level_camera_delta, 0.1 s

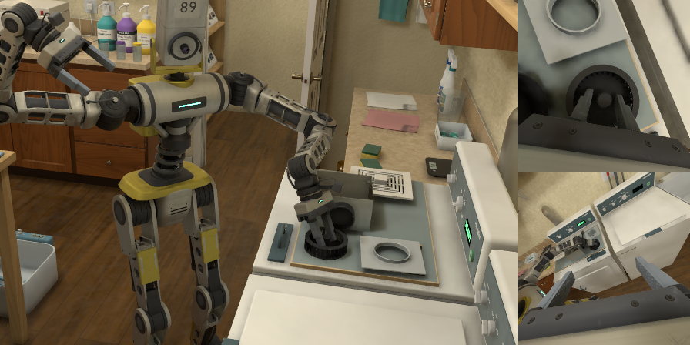R -347 416 1390, 82 56 -10, -28 23 -93, 110. L 227 857 1460, 37 87 -33, -66 0 -75, 39. Base. Camera 896, 2 42 91, 100 -5 0

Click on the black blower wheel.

R500500500 L500500500500500500473 B500500500
